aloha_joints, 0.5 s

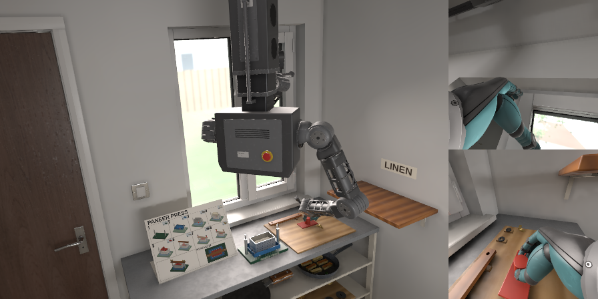R joints -1 29 -51 91 -34 -48 128, 427 -133 53, 35 41 -84, 76 -65 0, 25, tips 15 26 124, 23 66 125, 6 65 124, -10 41 60. L joints 72 -1 -44 112 -75 -90 53, 463 116 970, 85 52 13, 36 -36 -86, 96, tips 15 12 123, 21 -106 124, 4 -106 125, -13 -107 122. Torso joints 630. Base. Camera -1213 -425 982, 86 42 -28, 42 -90 -7
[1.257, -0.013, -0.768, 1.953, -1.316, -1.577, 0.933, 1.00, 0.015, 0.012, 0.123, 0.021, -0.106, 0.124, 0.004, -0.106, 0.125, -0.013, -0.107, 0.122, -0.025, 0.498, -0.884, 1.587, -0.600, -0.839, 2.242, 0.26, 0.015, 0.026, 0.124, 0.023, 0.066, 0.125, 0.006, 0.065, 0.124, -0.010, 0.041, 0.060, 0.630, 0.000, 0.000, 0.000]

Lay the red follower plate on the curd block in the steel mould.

[1.259, -0.014, -0.767, 1.952, -1.315, -1.576, 0.932, 1.00, 0.015, 0.012, 0.123, 0.021, -0.106, 0.124, 0.004, -0.106, 0.125, -0.013, -0.107, 0.122, -0.054, 0.491, -0.910, 1.788, -0.573, -1.016, 2.149, 0.10, 0.017, 0.047, 0.118, 0.022, 0.054, 0.122, 0.006, 0.057, 0.121, -0.010, 0.042, 0.056, 0.629, 0.000, 0.000, 0.000]
